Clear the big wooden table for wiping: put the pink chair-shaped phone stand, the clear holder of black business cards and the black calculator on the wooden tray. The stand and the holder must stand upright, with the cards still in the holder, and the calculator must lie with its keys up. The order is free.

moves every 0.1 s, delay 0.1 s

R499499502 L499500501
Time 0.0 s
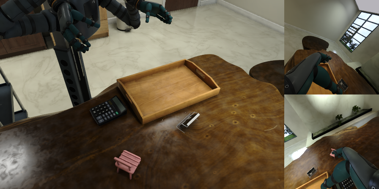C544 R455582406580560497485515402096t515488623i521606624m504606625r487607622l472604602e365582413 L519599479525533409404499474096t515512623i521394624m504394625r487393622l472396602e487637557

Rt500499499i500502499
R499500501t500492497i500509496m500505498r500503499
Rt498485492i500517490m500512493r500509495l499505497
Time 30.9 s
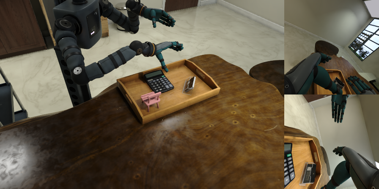C544 R537637451570571492546464581096t515480618i521614620m504615621r487615617l472612597e436628407 L529614501543533416411500454096t515512623i521394624m504394625r487393622l472396602e484652570

hold
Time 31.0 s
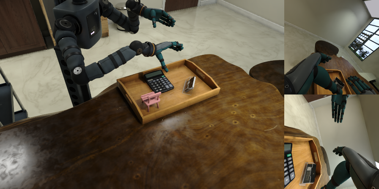C544 R537637451570571492546464581096t515480618i521614620m504615621r487615617l472612597e436628407 L529614501543533416411500454096t515512623i521394624m504394625r487393622l472396602e484652570

done
